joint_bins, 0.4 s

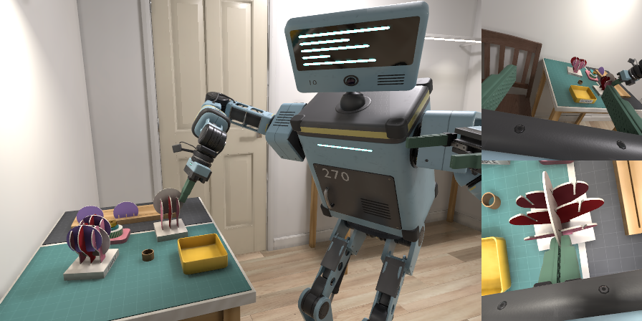R joints -18 121 43 124 -109 67 87, 519 -345 910, 45 -18 -87, -37 -93 0, 1. L joints 36 48 38 144 -87 61 6, 410 286 1117, 74 -67 -7, -66 -74 10, 110. Torso joints 346. Base. Camera 992 419 1205, -67 -71 -20, -72 69 -1

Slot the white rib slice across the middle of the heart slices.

116 130 123 128 113 120 139 0 128 128 128 128 128 128 128 255 128 128 128 128
